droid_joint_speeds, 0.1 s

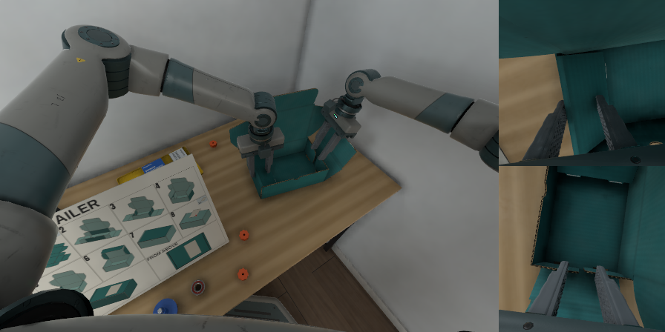R joints 75 35 -88 79 94 -77 -71, 660 -191 882, -12 23 -97, 92 39 -2, 42. L joints 90 14 -116 95 87 -63 105, 572 10 863, 1 -2 -100, 38 -92 2, 45. Torso joints 766. Base. Head 5 53. Camera 127 5 1483, 60 5 -80, 9 -100 0

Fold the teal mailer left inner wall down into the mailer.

[0.00, 0.00, 0.00, 0.00, 0.00, 0.00, 0.00, 0.66, -0.13, 0.02, -0.02, -0.08, -0.03, 0.05, -0.06, 0.74, 0.000, 0.000, 0.000, 0.00, 0.00, 0.00]
